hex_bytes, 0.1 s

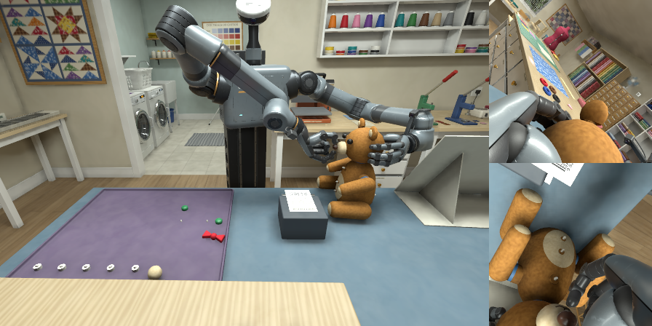R 286 268 699, 100 -1 -9, 4 94 33, 11, tips 17 27 108, 26 65 109, 6 44 75, -13 40 67. L 372 254 674, -99 1 15, 15 -2 99, 96, tips 17 18 120, 28 -94 125, 6 -99 125, -17 -93 121. Base. Camera 469, -1 42 91, 100 2 0

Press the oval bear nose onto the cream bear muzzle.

800800800800800800E3F800800800800800800800800800800800800800800800800800800209800800800800800800800800800800800800800800800
